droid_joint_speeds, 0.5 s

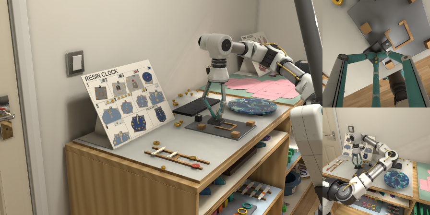R joints 129 31 -84 102 -70 102 42, 508 -36 924, 0 0 -100, -86 -52 0, 2, tips 0 -8 198, 6 3 199, -7 3 199. Torso joints 127. Base. Camera -227 1236 1418, 60 -74 -30, -78 -63 0

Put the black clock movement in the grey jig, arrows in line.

[0.03, 0.11, -0.05, 0.05, 0.01, -0.02, -0.80, 1.00, 0.000, 0.000, 0.000, 0.000, 0.000, 0.000, 0.000, 0.000, 0.000, 0.003, 0.000, 0.000, 0.000]
